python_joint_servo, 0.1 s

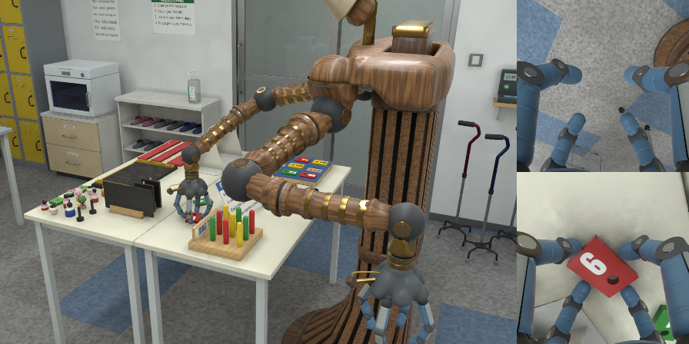R joints 9 78 -116 67 89 -62 135, 730 32 779, 0 0 -100, 28 -96 0, 81, tips 0 -50 179, 41 0 179, 0 51 179, -38 0 179. L joints 71 80 92 106 -79 -91 -10, -225 738 995, 0 0 -100, 97 -23 0, 80, tips 0 49 179, 49 0 179, 0 -50 179, -50 0 179. Torso joints 386. Base. Camera -312 1719 1755, 37 -85 -37, -92 -40 1
right.servo_j([0.152, 1.370, -2.018, 1.169, 1.548, -1.082, 2.356])
right.gripper.move(0.081)
right.move_thumb(0.000, -0.050, 0.179)
right.move_index(0.041, 0.000, 0.179)
right.move_middle(0.000, 0.051, 0.179)
right.move_ring(-0.038, 0.000, 0.179)
left.servo_j([1.243, 1.390, 1.609, 1.841, -1.381, -1.582, -0.173])
left.gripper.move(0.080)
left.move_thumb(0.000, 0.049, 0.179)
left.move_index(0.049, 0.000, 0.179)
left.move_middle(0.000, -0.050, 0.179)
left.move_ring(-0.050, 0.000, 0.179)
torso.move(0.386)
base.move(0.000, 0.000, 0.000)

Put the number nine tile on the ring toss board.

right.move_index(0.037, 0.000, 0.179)
right.move_ring(-0.033, 0.000, 0.179)
left.move_thumb(0.000, 0.049, 0.180)
left.move_middle(0.000, -0.049, 0.179)
left.move_ring(-0.049, 0.000, 0.179)
